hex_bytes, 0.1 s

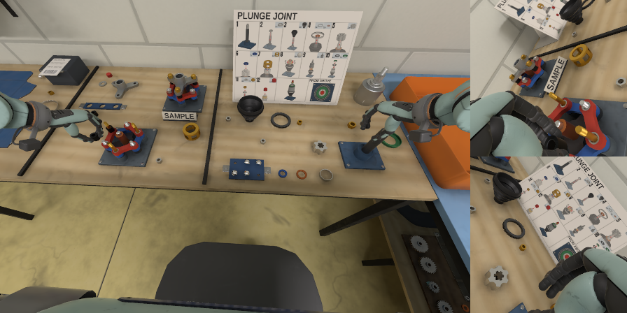R 344 379 304, 0 100 0, -28 0 96, 25, tips 13 21 105, 18 58 106, 4 58 105. L -400 419 324, -2 100 1, -57 0 -82, 13, tips 13 -25 104, 18 -50 106, 3 -52 106. Base. Camera 542, -1 86 52, 100 1 0

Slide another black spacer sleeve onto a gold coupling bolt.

800800800800800800AEE80080080080080080080080080084C7D68238057FA86EFFF800800800800800800800800800800800800
